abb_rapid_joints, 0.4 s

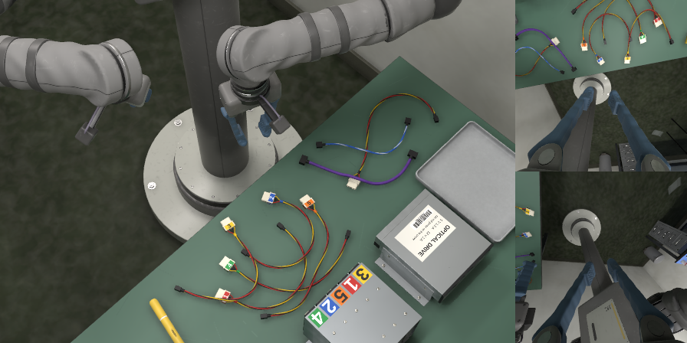R joints 109 48 -91 107 -104 142 -136, 369 -221 341, -46 2 -89, -50 -84 23, 26. L joints 96 17 -89 105 -120 111 -121, 435 -13 212, -1 1 -100, 12 -99 -1, 31. Camera 1142 -184 1456, -45 11 -89, 28 96 -2
T_ROB_R: MoveAbsJ [109.3,48.5,-91.3,107.1,-103.9,142.4,-136.0], vmax, fine, tool0;
T_ROB_R: g_MoveTo 26.3;
T_ROB_L: MoveAbsJ [95.7,16.9,-89.1,105.2,-119.6,111.4,-120.9], vmax, fine, tool0;
T_ROB_L: g_MoveTo 31.1;

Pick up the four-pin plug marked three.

T_ROB_R: MoveAbsJ [105.0,48.5,-93.5,98.8,-100.4,146.9,-127.9], vmax, fine, tool0;
T_ROB_L: MoveAbsJ [87.1,6.6,-93.4,88.0,-125.2,104.1,-119.4], vmax, fine, tool0;
